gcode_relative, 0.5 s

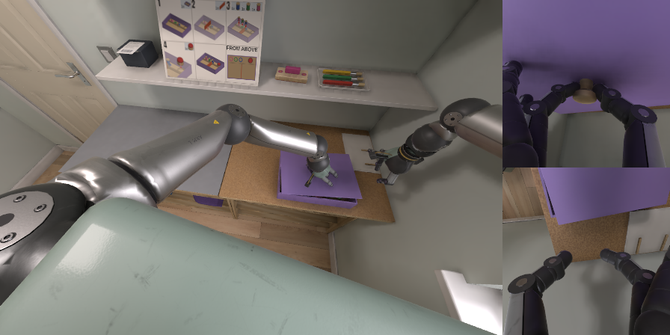R 599 -347 229, 11 -4 -99, 98 18 11, 34, tips 0 -27 145, 23 101 131, 0 25 146, -23 102 129. L 620 -147 108, 44 -24 -87, 39 92 -6, 13, tips 0 17 144, 23 -81 144, 0 -14 146, -23 -77 145. Base. Head 19 57. Camera 123 20 798, 51 18 -84, 32 -95 0

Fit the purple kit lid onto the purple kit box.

T1 G91 G1 X0.0 Y0.0 Z0.0 A0.0 B0.0 C0.0 S34.5
T2 G91 G1 X-1.0 Y1.0 Z-4.6 A-0.2 B-0.5 C-3.5 S0.0
T2 M100 (middle) 0.0 1.0 -1.0
